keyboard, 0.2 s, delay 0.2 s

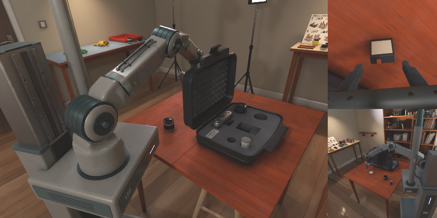R 178 512 1049, 15 99 -1, 3 0 100, 80. Base. Camera 1342, -3 49 87, 100 7 0

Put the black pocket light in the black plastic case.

> d1 f15
